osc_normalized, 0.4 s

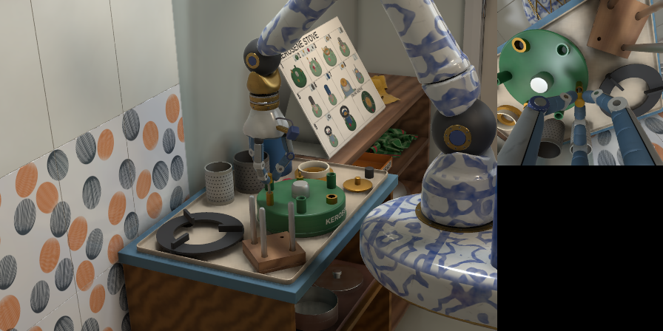R 459 -2 926, -1 2 -100, 82 57 0, 10, tips 0 -13 146, 11 6 147, -11 6 146. Base. Camera -292 1380 1610, 46 -80 -39, -88 -48 -6

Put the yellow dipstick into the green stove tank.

[0.000, 0.000, -0.057, 0.000, 0.000, 0.000, 1.00, 0.000, 0.000, 0.000, 0.000, 0.000, 0.000, 0.000, 0.000, 0.000, 0.000, 0.000, 0.000]
